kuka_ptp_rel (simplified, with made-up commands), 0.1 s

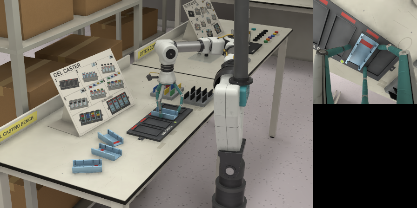R joints 89 85 -80 124 -87 93 -42, 360 -335 931, 0 2 -100, -16 -99 -2, 97, tips 0 -56 199, 46 27 200, -46 27 200. Torso joints 311. Base. Camera -172 1802 1953, 24 -88 -41, -96 -27 1

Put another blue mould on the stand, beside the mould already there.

PTP_REL {A1 0.81, A2 -1.16, A3 1.01, A4 -0.43, A5 1.01, A6 1.55, A7 1.11}
GRIP(94.1)
